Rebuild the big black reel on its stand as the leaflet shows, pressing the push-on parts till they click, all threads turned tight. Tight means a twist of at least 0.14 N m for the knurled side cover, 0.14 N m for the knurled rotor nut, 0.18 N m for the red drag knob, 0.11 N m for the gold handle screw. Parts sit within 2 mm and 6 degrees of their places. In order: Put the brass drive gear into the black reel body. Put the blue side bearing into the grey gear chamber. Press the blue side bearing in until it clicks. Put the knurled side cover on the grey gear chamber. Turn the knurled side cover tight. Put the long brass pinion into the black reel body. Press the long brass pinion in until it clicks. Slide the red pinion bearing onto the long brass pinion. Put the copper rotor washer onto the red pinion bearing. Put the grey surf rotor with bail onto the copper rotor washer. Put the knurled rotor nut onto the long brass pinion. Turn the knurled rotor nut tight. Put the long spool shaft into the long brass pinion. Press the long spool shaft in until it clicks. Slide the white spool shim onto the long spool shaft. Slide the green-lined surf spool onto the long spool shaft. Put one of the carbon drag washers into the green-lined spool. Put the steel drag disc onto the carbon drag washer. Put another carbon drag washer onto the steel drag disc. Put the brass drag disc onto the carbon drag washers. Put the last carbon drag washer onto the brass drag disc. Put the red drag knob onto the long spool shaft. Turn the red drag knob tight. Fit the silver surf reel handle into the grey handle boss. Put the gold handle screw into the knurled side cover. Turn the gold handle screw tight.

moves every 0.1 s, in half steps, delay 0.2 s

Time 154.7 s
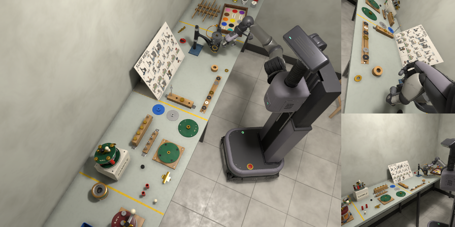C560 R594837571500600500405500470021t513516591i514563591m505537563r492533556e671837564

R507604456498452499500e534510477
R507604456498452499500e535496484
R508602457500452500500e534480495
R507598459500454500500e529466506
R506586465500462500500e523460512
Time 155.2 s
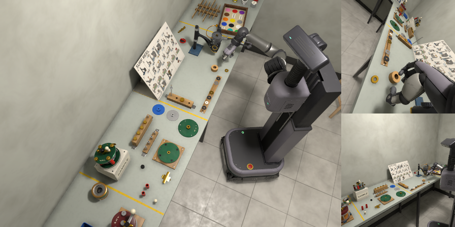C560 R596858563500600500420500440021t513516591i514563591m505537563r492533556e677842559

R504570475500474500500e517456515
R503548486500486500500e509466513
R502528492e504478509
hold
R499502497
